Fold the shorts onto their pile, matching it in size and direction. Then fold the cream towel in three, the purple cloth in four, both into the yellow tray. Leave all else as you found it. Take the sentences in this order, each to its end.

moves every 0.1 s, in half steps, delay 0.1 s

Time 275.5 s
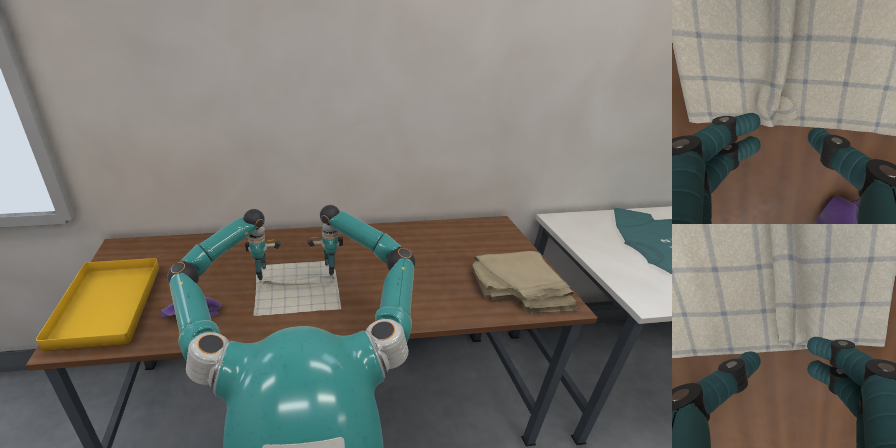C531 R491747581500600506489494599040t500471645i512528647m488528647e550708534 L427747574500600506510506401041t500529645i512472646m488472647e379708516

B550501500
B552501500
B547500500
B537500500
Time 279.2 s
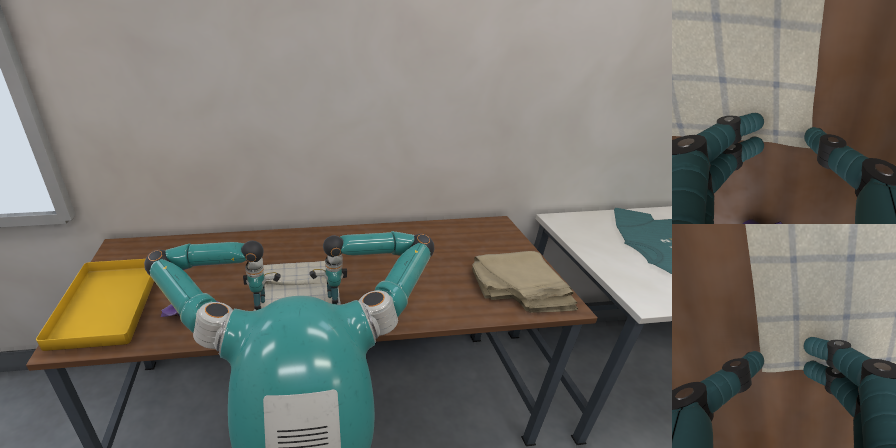C531 R495760547500600502490498599034t500474646i512525646m488525647e570708554 L429760541500600502510502401035t500527646i512475647m488475647e355708532

R500506503 L501506501
R502510504499500499500 L503512506
R500512506 L502514507
R499512504 L502512507
L502508504
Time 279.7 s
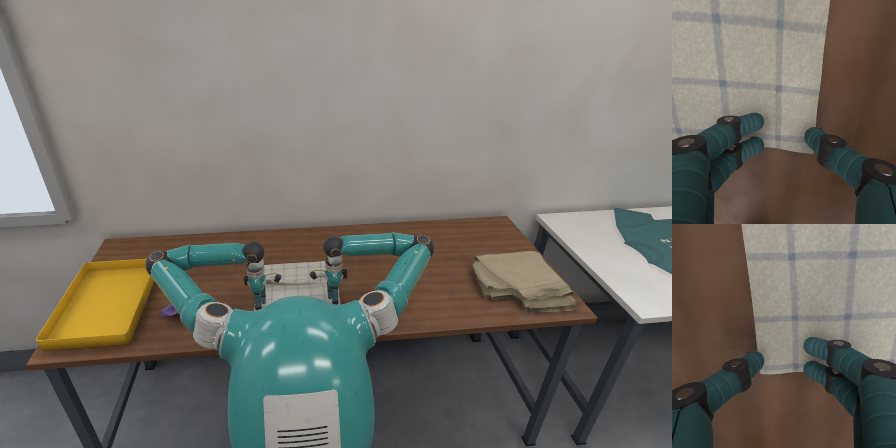C531 R495761548500600501490499599034t500474646i512525646m488525647e570709555 L430762542500600502510502401035t500527646i512475647m488475647e356709532

R500502500
hold
hold
R500502500
R500506500 L500502500t500499500
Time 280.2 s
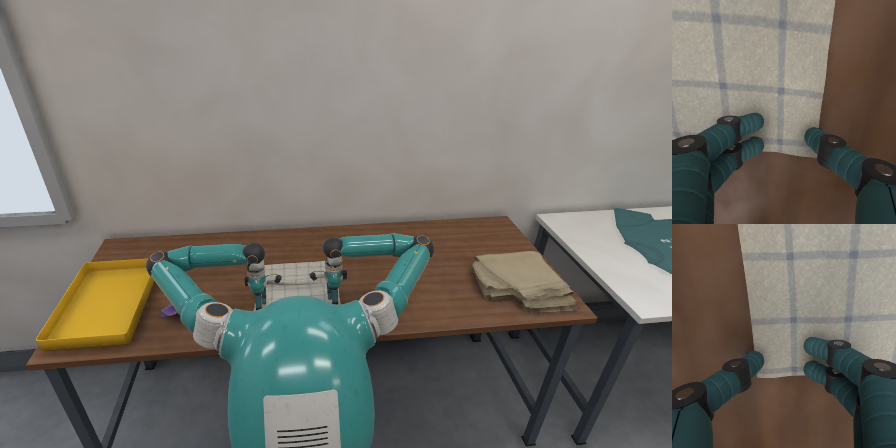C531 R495762548500600502490498599034t500474646i512525646m488525647e570710555 L430763542500600502510502401035t500527646i512475647m488475647e356710533

R500508500 L500504500
R500506500
R500508500 L500504500
R500510500
hold
Rt500499500
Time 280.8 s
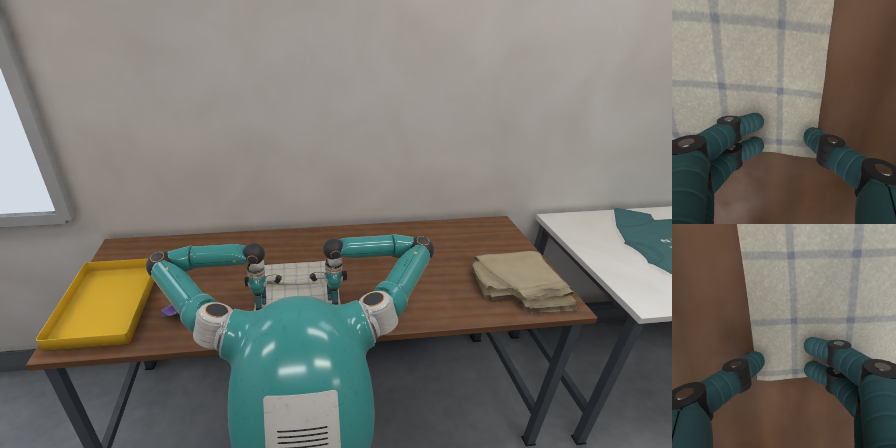C531 R495763548500600502490498599034t500474645i512525646m488525646e570710555 L430763542500600502510502401034t500526645i512475647m488475647e356710533

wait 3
R500508503t500504500i500496500m500496500 Lt500495500i500506500m500505500
L499504504
R500508506i500496500m500496500 Lt500495500i500506500m500505500
R500508506500502500500t500504500i500496500m500496500 L499504507t500495500i500506500m500505500
R500506506t500504500i500496500m500496500 L499504507503500500500t500496500i500506499m500505500
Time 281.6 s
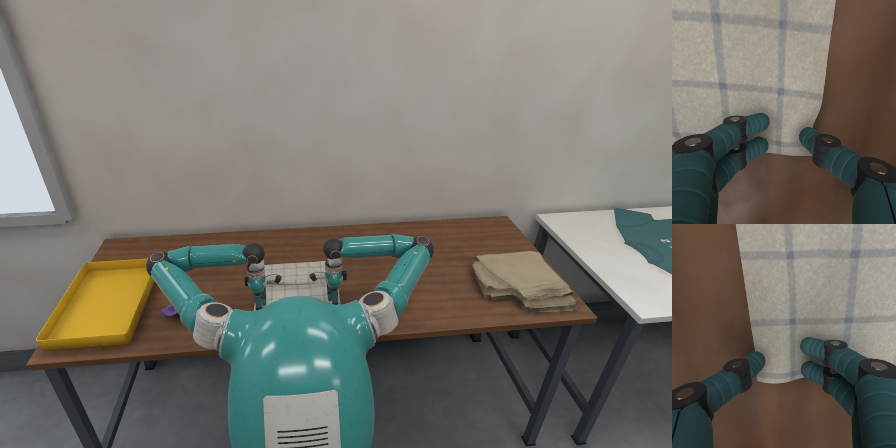C531 R495763548500600501489499599029t500475645i512521646m488522646e570710555 L430763542500600502510502401024t500521645i512480647m488479647e356710533

R499508507503500500500i500496500 L499504507t500496500i500506499m500505500
R499508507t500504500i500496500m500496500 Lt500496500i500506500m500505500
R500506508503500500500t500504500i500496500 L499506504503500500500t500496500m500505500
R500506508504502501500i500496500m500496500 L499504507t500496500i500505500m500505500
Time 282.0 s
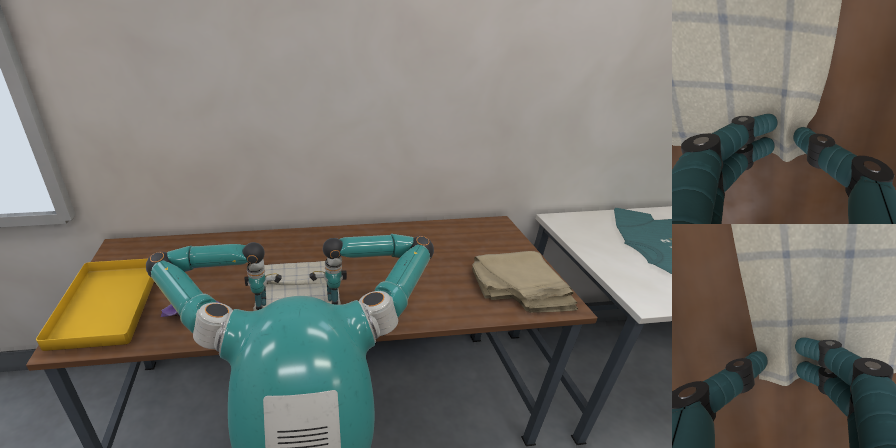C531 R495763549500600502490498599023t500477645i512517646m488518646e570710555 L430763543500600503510503401013t500516645i512487646m488485647e356710533

R500508508t500505500i500496500 L499504507504500501500t500497501i500505500m500505500
R500508508506500500500i500496500m500496500 L499506507t500497501i500505500m500505500
R500506508506500500500t500505500i500496500 L500506506504500501500t500497501i500505500m500505500
R500508508506500500500t500505500i500496500m500496500 L497506506504500501500t500496501i500506500m500506500
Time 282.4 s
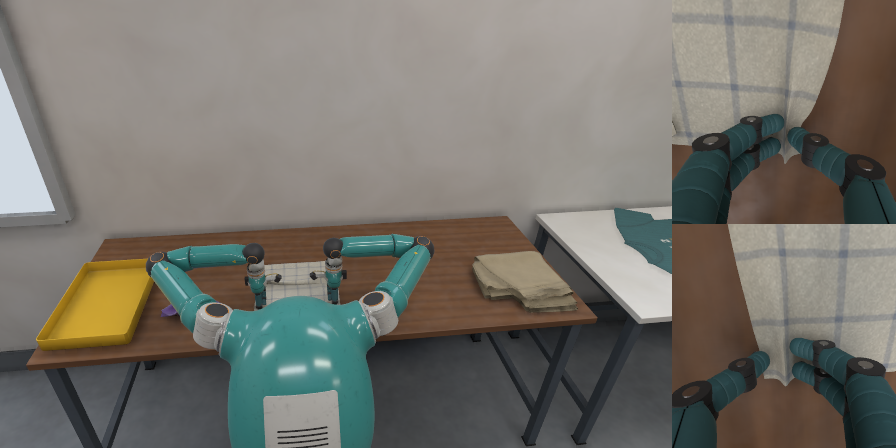C531 R495763550500600504490496599017t500480645i512513646m488514646e570710555 L430763544500600505510505401003t500511645i512493647m488491647e356710533

R500508508507500501500t500505500i500496500m500496500 L497504506504500501500t500496501i500506500m500506500
R499506507t500505500i500496500 Lt500501500i500506499m500507499
Ri500495500m500496500 Lt500494497i500507497m500507497
R500506506503500500500t500504500i500495500m500496500 L499506504501500501500t500483492i500515493m500514493
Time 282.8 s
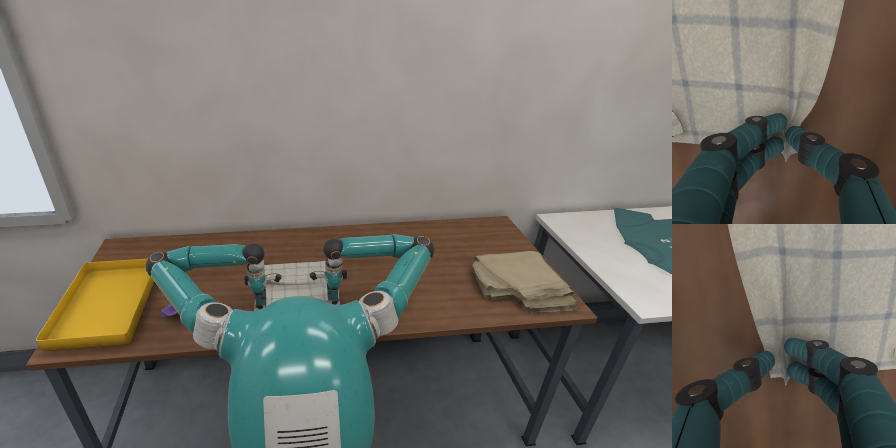C531 R495763551499600507490493599008t500484645i512508646m488509646e570710555 L430763545500600508510508401000t500511647i512495649m488494648e356710533

Rt500504500i500495500 Lt500473486i500521488m500520489
Rt500504500i500495500m500496500 Lt500471484i500523487m500522488
R500508503t500504501m500496501
Rt500505500m500495500 L500504500
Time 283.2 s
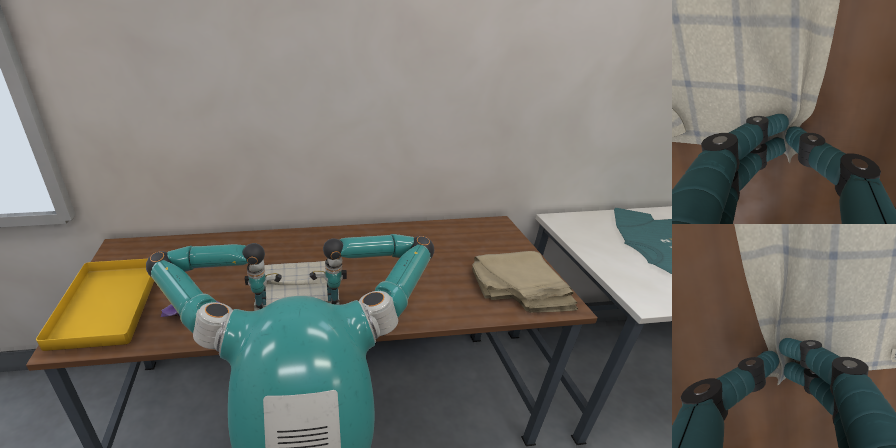C531 R495763551499600508490492599001t500487645i512504647m488506646e570710555 L430763545499600509510509401000t500510646i512496648m488496647e356710533

Rt500501500i500497499m500497500
Rt500511495i500489495m500491496
Rt500520490i500482491m500484492
Rt500528484i500477487m500479488
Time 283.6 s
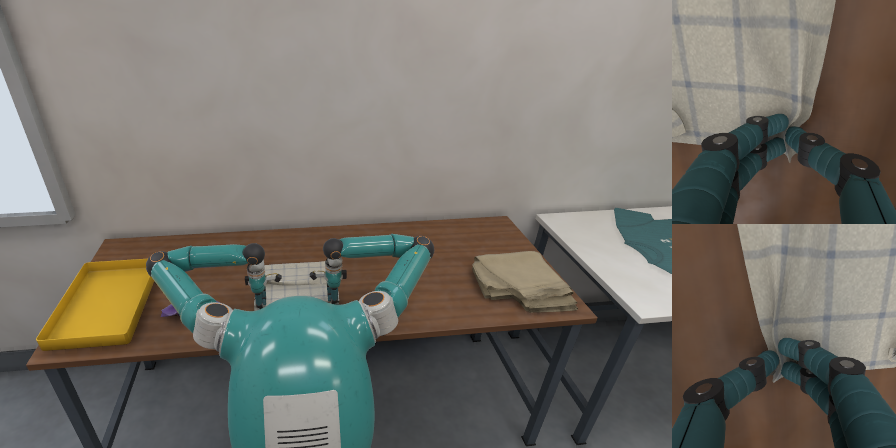C531 R495763551499600508490492599000t500488646i512503647m488502647e570710555 L430763545499600509510509401000t500509646i512496648m488496647e356710533

R500502503 L499498501
R499486507 L499484504
R498472511 L502470507
R496468513t500525486 L500466508
